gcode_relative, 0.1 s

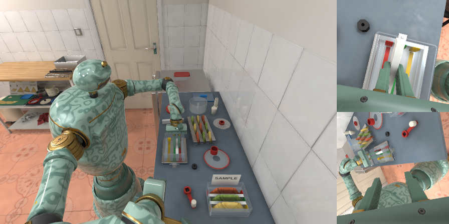R 483 -349 307, -2 71 -71, 0 -71 -71, 46. L 466 45 73, 9 -42 -90, -98 -18 -1, 13. Base. Camera 574 -596 790, -18 78 -59, 98 20 -4

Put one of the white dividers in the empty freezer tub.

T2 G91 G1 X0.3 Y-0.7 Z4.6 A1.0 B0.1 C0.0 S8.9
